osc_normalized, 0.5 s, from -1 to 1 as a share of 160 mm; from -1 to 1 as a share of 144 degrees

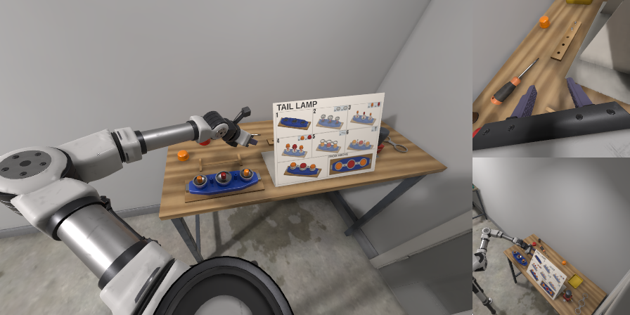R 776 -148 98, 46 -58 -67, -78 -62 0, 60. Base. Camera 250 -13 538, 69 -11 -71, -16 -99 0

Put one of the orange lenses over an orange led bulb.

[0.543, -0.514, -0.031, -0.020, -0.014, -0.007, -0.10, 0.000, 0.000, 0.000]
